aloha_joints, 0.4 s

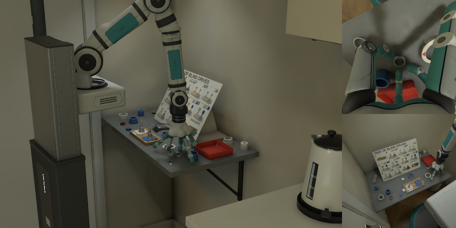R joints 27 44 129 2 7 -39, 383 -160 10, 0 0 -100, 98 18 0, 40, tips 0 -28 132, 112 -36 130, 16 23 132, -16 23 132, -113 -37 129. Torso joints 787. Base. Camera -678 -1673 792, 53 79 -31, 83 -56 -1
[0.463, 0.775, 2.251, 0.030, 0.118, -0.672, 0.25, 0.000, -0.028, 0.132, 0.112, -0.036, 0.130, 0.016, 0.023, 0.132, -0.016, 0.023, 0.132, -0.113, -0.037, 0.129, 0.787, 0.000, 0.000, 0.000]

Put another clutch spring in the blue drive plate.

[0.461, 0.814, 2.234, 0.037, 0.093, -0.677, 0.25, 0.000, -0.028, 0.132, 0.113, -0.037, 0.129, 0.016, 0.023, 0.132, -0.017, 0.022, 0.132, -0.113, -0.037, 0.130, 0.787, 0.000, 0.000, 0.000]
